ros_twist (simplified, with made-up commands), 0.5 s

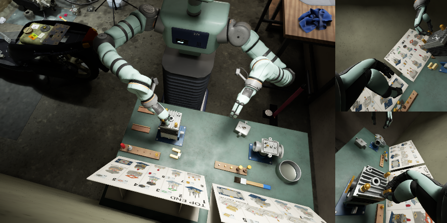R 595 -20 207, 0 -1 -100, 48 87 0, 4, tips 12 32 104, 20 48 105, 4 49 104. L 508 260 242, 41 -13 -90, -86 26 -43, 37, tips 12 -14 105, 17 -64 105, 4 -64 106. Base. Camera 933 94 969, -45 -12 -89, -24 97 -1

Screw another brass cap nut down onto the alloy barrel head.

right_twist: {linear: {x: 0.000, y: 0.003, z: 0.000}, angular: {x: 0.00, y: 0.02, z: -2.07}}
right_gripper: {position: 0.000}
right_thumb: {thumb_x: 0.000, thumb_y: 0.000, thumb_z: 0.000}
right_index: {index_x: 0.000, index_y: 0.000, index_z: 0.000}
right_middle: {middle_x: 0.000, middle_y: 0.000, middle_z: 0.000}
left_twist: {linear: {x: 0.000, y: 0.001, z: 0.000}, angular: {x: 0.00, y: 0.00, z: 0.00}}
left_gripper: {position: 0.037}
left_thumb: {thumb_x: 0.000, thumb_y: 0.000, thumb_z: 0.000}
left_index: {index_x: 0.000, index_y: 0.000, index_z: 0.000}
left_middle: {middle_x: 0.000, middle_y: 0.000, middle_z: 0.000}
cmd_vel: {linear: {x: 0.000, y: 0.000}, angular: {z: 0.000}}
